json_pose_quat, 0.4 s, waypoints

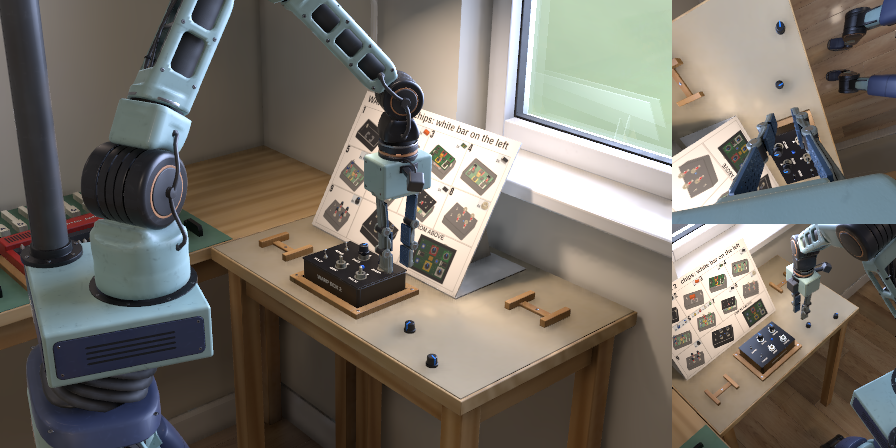R 469 108 925, 1 1 -100, -98 -18 -1, 28. Base. Camera -163 -1256 1650, 33 85 -41, 93 -36 0
{"arm": {"position": [0.469, 0.108, 0.925], "rotation": [0.008, -0.768, 0.640, -0.002], "gripper": 0.028}, "base": [0.000, 0.000, 0.000]}

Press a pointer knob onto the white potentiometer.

{"arm": {"position": [0.466, -0.029, 0.915], "rotation": [0.002, -0.696, 0.718, -0.003]}}
